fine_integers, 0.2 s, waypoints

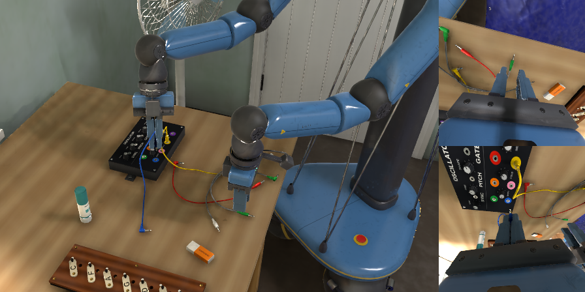R 726 -70 93, 17 33 -93, -88 47 1, 7. L 626 165 47, 0 0 -100, 74 67 0, 24. Camera 1107 792 867, -42 -64 -64, -85 53 3
72609,-6951,9338,-14431,24070,2897,655,62641,16494,4695,12738,28658,-40,2407

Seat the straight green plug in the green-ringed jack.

72875,-7131,7669,-14457,23994,2793,0,62672,16451,4741,12743,28660,-7,2407
